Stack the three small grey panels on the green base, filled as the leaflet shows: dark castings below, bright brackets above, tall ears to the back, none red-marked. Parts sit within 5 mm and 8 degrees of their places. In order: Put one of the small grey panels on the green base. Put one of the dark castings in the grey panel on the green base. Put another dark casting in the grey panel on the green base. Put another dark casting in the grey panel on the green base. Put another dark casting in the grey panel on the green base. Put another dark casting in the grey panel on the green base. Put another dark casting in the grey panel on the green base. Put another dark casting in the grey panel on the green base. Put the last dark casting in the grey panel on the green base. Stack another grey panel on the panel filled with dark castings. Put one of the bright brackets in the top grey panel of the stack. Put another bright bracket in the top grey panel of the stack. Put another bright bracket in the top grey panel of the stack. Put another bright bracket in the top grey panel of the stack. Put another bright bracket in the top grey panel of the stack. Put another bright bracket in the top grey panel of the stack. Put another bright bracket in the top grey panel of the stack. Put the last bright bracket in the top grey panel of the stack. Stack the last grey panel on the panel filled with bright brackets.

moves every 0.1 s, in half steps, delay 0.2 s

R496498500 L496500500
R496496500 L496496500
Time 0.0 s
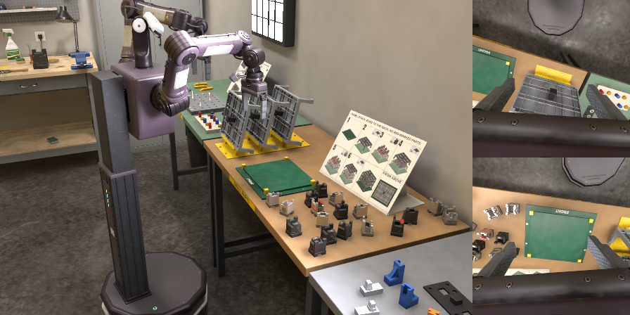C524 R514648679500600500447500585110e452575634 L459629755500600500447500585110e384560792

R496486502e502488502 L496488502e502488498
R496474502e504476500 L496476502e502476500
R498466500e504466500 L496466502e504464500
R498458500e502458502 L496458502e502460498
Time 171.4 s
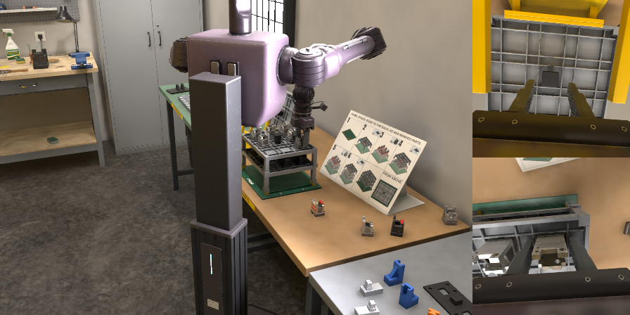C524 R563685689501600501534501406056e610576647 L538683798582549529466500594050e442603727

R500476496
R500454498
R500426498
R505410492e501446478
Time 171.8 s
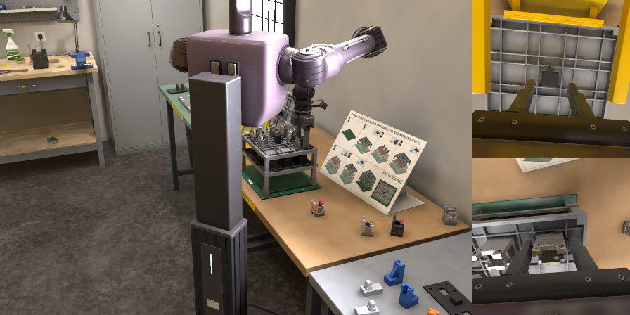C524 R563681688501600501534501406056e610575646 L538683798582549529466500594050e442603727

R528414478500496498500e515448457
R555432462500490498500e531462432
R578462447500484498500e540482417
R590486438500480498500e540494407
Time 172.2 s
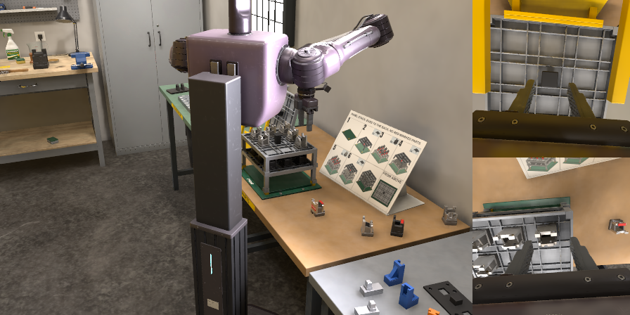C524 R567664686502600502536501407056e612564639 L538683798582549529466500594050e442603727

R595502436500478498500
R592508438500478496500
R590512440502478496500
R590516440502478496500
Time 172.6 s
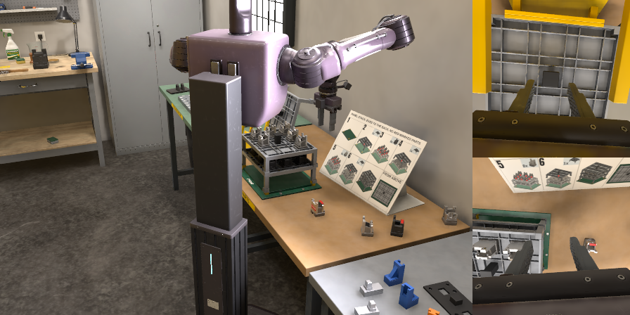C524 R586661673503600502550501413056e621562618 L538683797582549529466500594050e443603727

R588518440502478496500
R588518438502478496500
R590520440502478496500e495558403
R590522440502478496500e486556415
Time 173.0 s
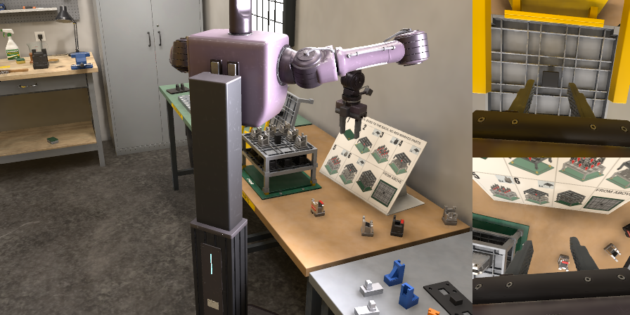C524 R606665660504600505563501423056e625570594 L538683797582549529466500594050e443603727

R588524440500478496500e483546425
R588522442502478496500
R588522440502478496500
R588520442502478496500
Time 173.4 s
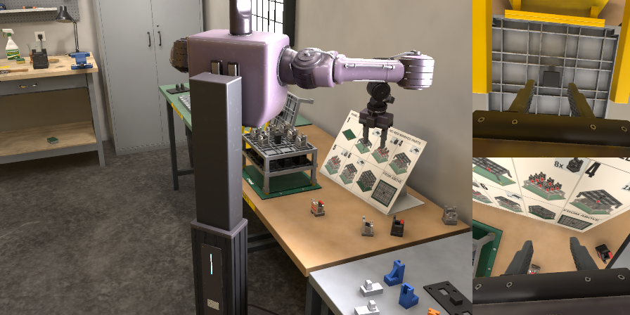C524 R626670647505600507575501434056e622582573 L538683797582549529466500594050e443603727

R586520442502476496500e484510469
R586520442504476496500e488502475
R586522442504478496500e491500485
R586522442502478498500e498502498
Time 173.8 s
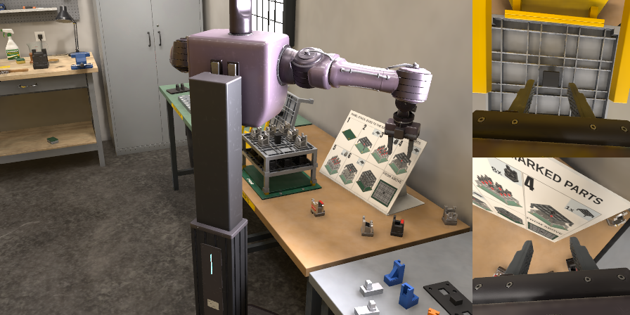C524 R649676633506599511587501450056e616588560 L538683797582549529466500594050e443603727

R586520444504478498500
R584524444504478496500
R582534445502478496500
R576546447502478498500
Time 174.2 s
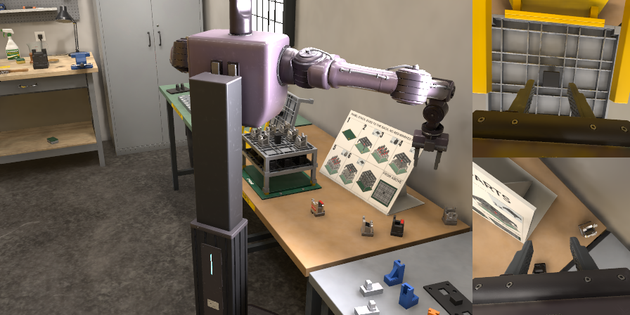C524 R666681622504599514593501463056e615589559 L539683797582549529466500594050e443603727

R565564454504478498500
R553578463504478496500
R534586476502480496500e525522572
R517584487502482498500e518542565
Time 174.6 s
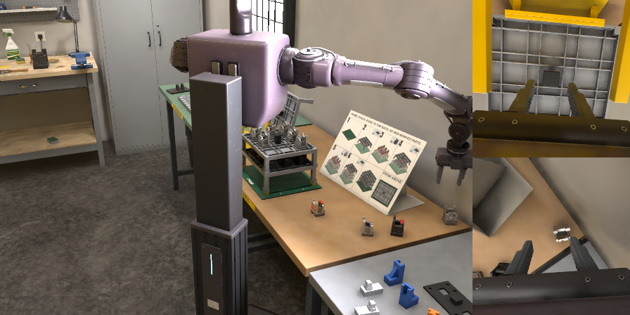C524 R684696610503598518598501481056e622587572 L539683797582549530466500594050e443603727

R503568492e511540549
R496544496502496498500
R494520500
hold
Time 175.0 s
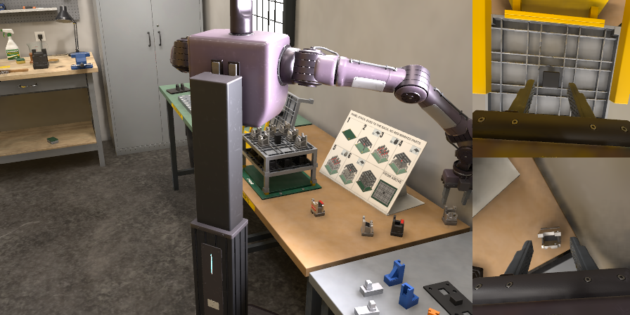C524 R687711609502598519600500490056e624594582 L539683797582549529466500594050e443603727

hold
hold
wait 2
R496496500
R494496502
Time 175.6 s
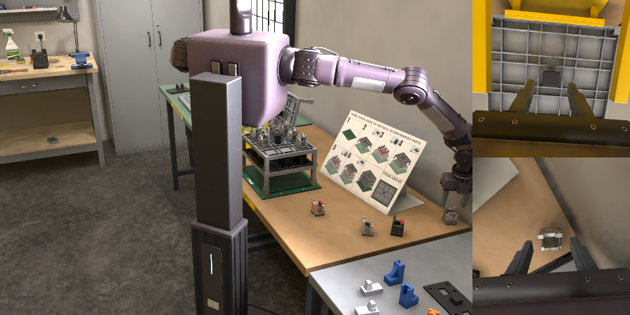C524 R686712609502598519600500490056e624595582 L539683797582549529466500594050e443603727

hold
hold
R498516500
R498536500
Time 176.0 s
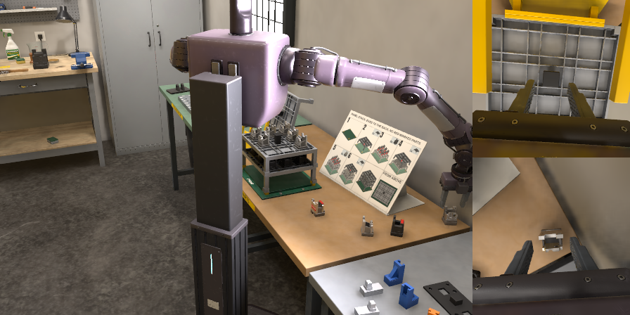C524 R686711609502598519600500490056e624594581 L538683797582549529466500594050e443603727

R496548500
R498548500
R496538500
R496526498
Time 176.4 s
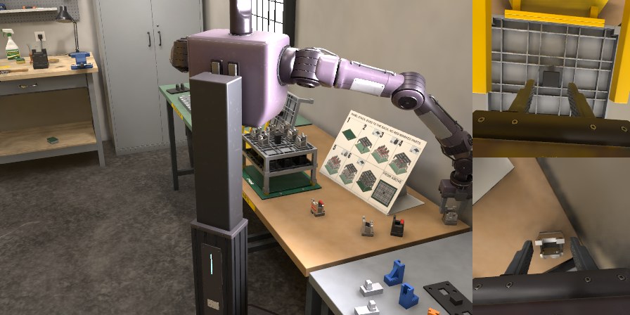C524 R686720609502598519600500490056e624600586 L539683797582549529466500594050e443603727

R496512498
hold
hold
R498496500500500500467
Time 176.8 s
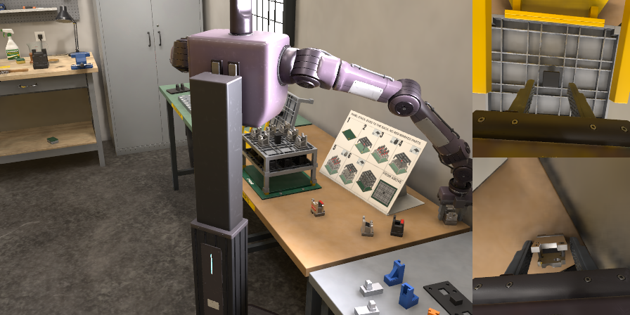C524 R686725609502598519600500490056e623606589 L538683797582549530466500594050e443603727

hold
R496498500
hold
hold
hold
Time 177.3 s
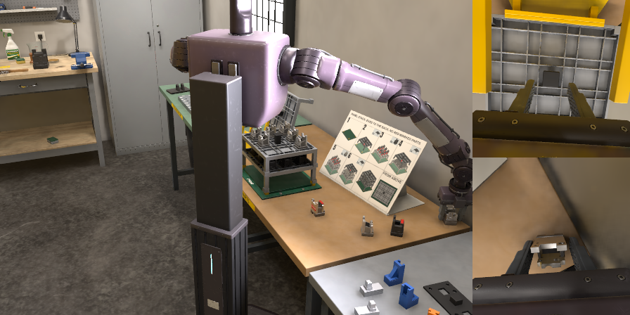C524 R686725609502598519600500490041e623606590 L539683797582549529466500594050e443603727

R498492500
R498476500500504500500
R492456499500508500500
R466448498500516500500
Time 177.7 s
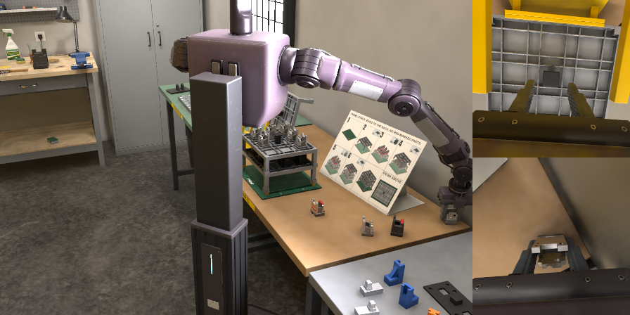C524 R686725609502598519599500490041e623606590 L539683797582549529466500594050e443603727

R434450500500526500500
R408464502500532500500
R396478503502534500500
R391486507502536500500
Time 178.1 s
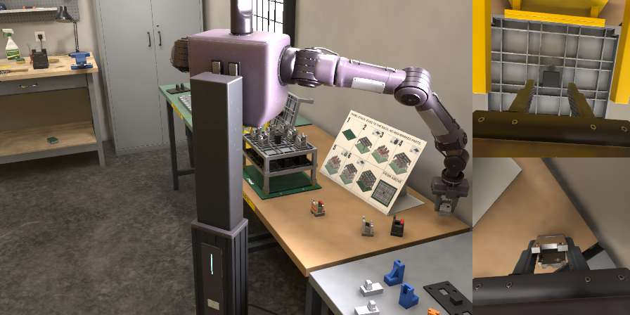C524 R677715609505598518597500475041e623594577 L539683797582549529466500594050e442603727

R391488509500536500500
R393488515500534502500
R394484521502534502500
R396480527502536500500
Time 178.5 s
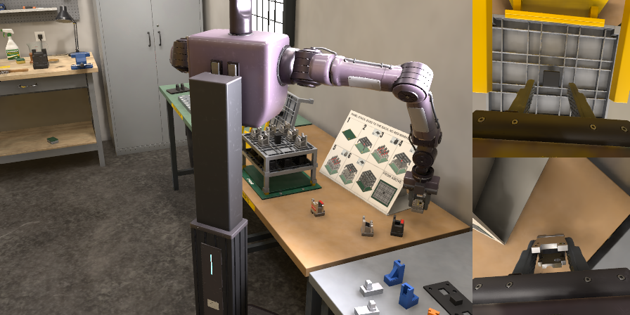C524 R651712611511598516585500447041e616586560 L538683797582549529466500594050e443603727

R398476531500536500500
R401474537500534500500
R405474542500534500500
R405472544500536502500
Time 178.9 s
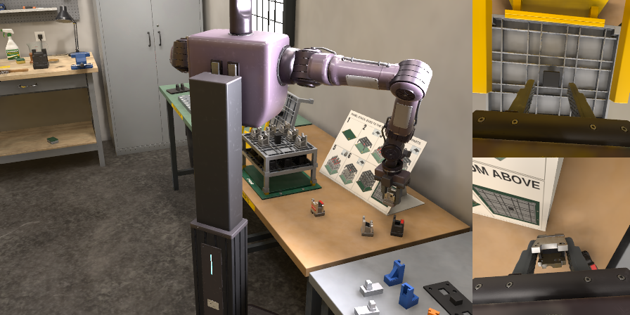C524 R629708618515598513567500426041e614584557 L538683797582549529466500594050e443603727

R407470548500536500500
R410468550500536500500
R410468552500534500500
R412468554500524500500e539530601
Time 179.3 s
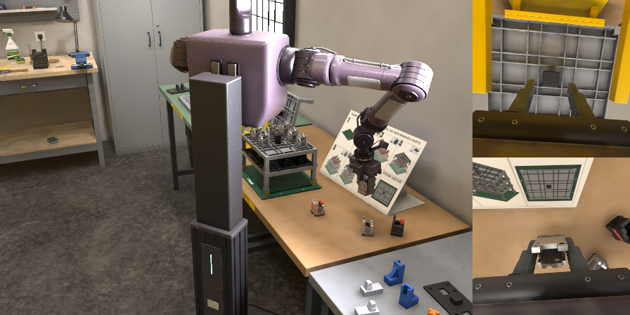C524 R612703627517598509548500412041e616586561 L538683797582549529466500594050e443603727

R412466556500512500500e538524621
R418464557e527522634
R416464556e514524645
R416462558500502500500e501512658
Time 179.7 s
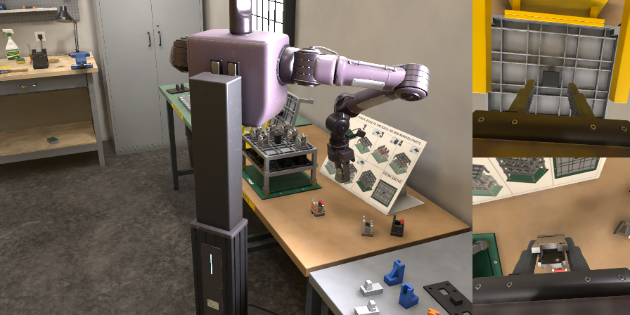C524 R593696640518598507534500406041e624592581 L538683797582549529466500594050e443603727

R416460560e484488671
R420458563e466458672
R423454565e451438657
R427452565e435422634
